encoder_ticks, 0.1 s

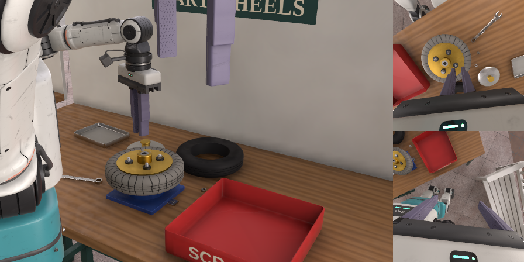R joints -2 138 47 93 148 -115 40, 280 -276 492, 0 0 -100, 0 -100 0, 128. L joints 90 62 -80 114 95 -100 -114, 408 285 166, 0 0 -100, -23 97 0, 18. Torso joints 363. Base. Camera 53 -747 620, 41 82 -39, 90 -44 1
2030,3618,2583,3109,3733,736,2503,128,3077,2754,1143,3344,3126,910,749,18,363,0,0,2048

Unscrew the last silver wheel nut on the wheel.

2030,3619,2583,3107,3734,736,2503,128,3070,2663,1138,3305,3111,919,504,18,362,0,0,2048
